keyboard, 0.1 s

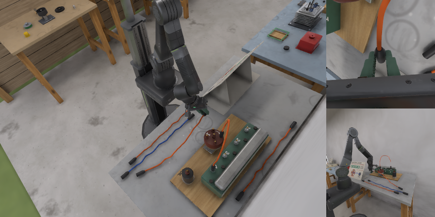R 98 1000 677, 49 87 -2, -84 48 23, 19. Base. Camera 1976, -11 80 59, 99 14 0

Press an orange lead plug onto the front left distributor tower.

> a2 r7 s4 k3 q2 x19
